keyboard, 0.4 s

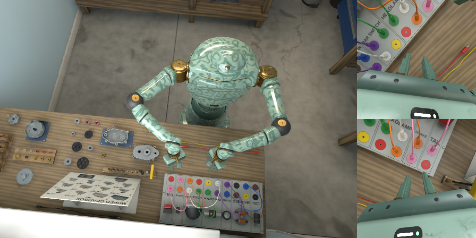R -10 1379 206, 5 89 -45, -86 -19 -48, 30. L 179 1378 215, -33 91 -24, -40 10 91, 30. Base. Camera 1477, 0 94 34, 100 -1 0

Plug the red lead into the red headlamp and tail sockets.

R> d20 r1 w32 i8 q9 j9 L> d63 r1 w23 i3 e5 l12
